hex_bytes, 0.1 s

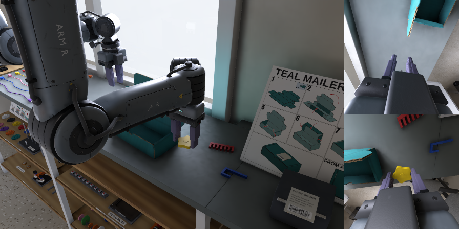R 29 468 635, 1 100 0, 81 -1 -59, 50. L -223 425 956, 0 100 0, -67 0 -74, 30. Base. Camera 565, -1 52 86, 100 2 0

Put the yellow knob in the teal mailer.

8286D58087F77FF84F8BA800800800800800800AE8800800800
